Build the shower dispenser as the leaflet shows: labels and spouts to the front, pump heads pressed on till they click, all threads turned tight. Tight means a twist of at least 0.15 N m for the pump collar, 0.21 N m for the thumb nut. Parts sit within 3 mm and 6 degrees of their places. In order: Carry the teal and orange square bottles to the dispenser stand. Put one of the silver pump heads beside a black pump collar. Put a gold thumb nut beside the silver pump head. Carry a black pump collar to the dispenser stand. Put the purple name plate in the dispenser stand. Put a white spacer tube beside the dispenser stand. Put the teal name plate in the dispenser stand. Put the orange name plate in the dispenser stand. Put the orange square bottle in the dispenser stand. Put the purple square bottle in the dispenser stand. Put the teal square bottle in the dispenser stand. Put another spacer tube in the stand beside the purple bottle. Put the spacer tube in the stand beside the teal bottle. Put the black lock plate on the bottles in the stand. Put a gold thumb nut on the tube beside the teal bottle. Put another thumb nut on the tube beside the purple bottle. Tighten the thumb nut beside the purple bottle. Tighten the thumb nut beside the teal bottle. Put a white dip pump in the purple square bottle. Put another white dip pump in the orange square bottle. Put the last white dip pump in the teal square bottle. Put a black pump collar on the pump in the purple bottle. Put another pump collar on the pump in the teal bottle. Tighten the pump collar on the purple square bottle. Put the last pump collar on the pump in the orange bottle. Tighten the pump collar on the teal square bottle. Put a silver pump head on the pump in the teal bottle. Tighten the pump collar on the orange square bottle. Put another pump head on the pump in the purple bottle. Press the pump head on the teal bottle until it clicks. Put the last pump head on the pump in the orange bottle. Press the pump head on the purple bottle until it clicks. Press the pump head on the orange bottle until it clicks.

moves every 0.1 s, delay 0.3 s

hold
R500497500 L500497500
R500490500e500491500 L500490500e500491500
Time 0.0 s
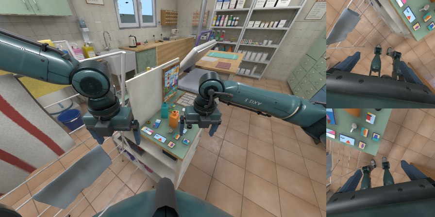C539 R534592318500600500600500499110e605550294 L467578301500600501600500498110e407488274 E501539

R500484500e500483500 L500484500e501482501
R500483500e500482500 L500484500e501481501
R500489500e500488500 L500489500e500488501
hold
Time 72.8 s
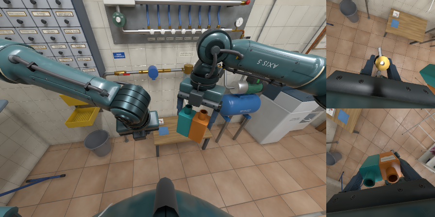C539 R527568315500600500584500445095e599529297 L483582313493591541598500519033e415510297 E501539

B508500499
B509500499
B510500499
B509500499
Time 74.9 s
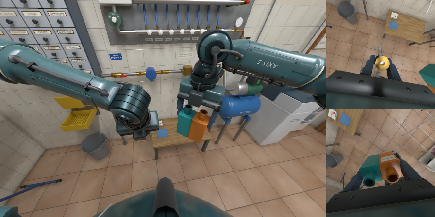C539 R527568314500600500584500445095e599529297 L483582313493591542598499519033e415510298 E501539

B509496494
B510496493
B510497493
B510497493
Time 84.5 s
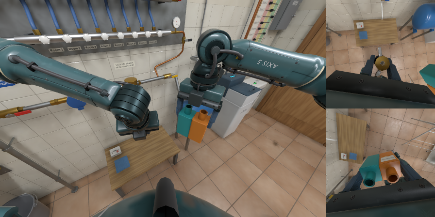C539 R527568315500600500584500445095e599529297 L483582313492591541598500519033e415510297 E501539

B513495491
B513496491
hold
hold
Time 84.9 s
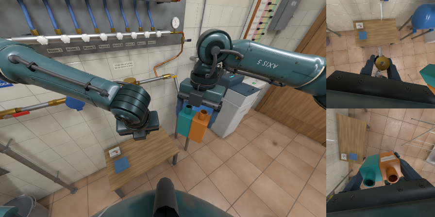C539 R527567315500600500584500445095e599529298 L483582314493591542598499519033e416510298 E501539

B500500500
hold
B502499498
B503499498
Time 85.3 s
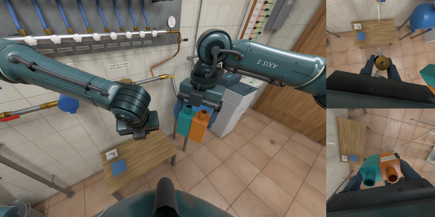C539 R527568314500600500584500445095e599529296 L483582313492591541598500519033e415510297 E501539

B504499497
B504499497
B505498497
B505498497
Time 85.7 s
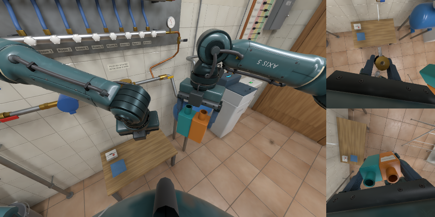C539 R527568315500600500584500445095e599529297 L483582313492591542598500519033e415510298 E501539

B506498496
B506498496
B507498495
B507497495
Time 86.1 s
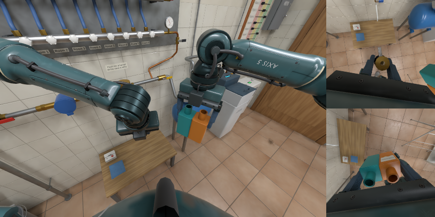C539 R527568315500600500584500445095e599529297 L483582313493591542598500519033e415510298 E501539

B507497495
B508497495
B508498494
B508497494
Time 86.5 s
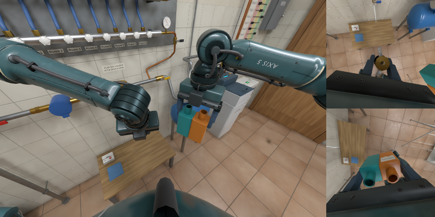C539 R527568315500600500584500445095e599529297 L483582313493591542598499519033e415510298 E501539

B509497494
B510497493
B510497493
B509496493
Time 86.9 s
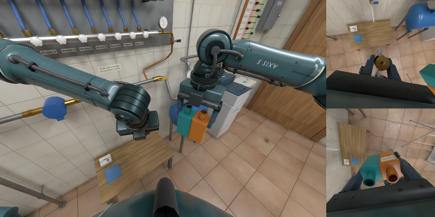C539 R527568315500600500584500445095e599529297 L483582313493591542598499519033e415510298 E501539

B510496493
B510497493
B510497493
B510497493
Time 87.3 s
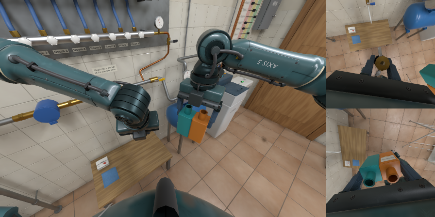C539 R527568314500600500584500445095e599529297 L483582313493591541598499519033e415510297 E501539

B510496493
B510496493
B511496493
B511497493
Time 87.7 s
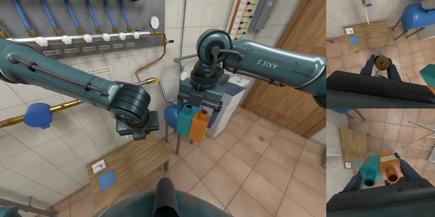C539 R527568315500600500584500445095e599529297 L483582313493591542598499519033e415510298 E501539

B510497493
B510496493
B510496493
B510497493
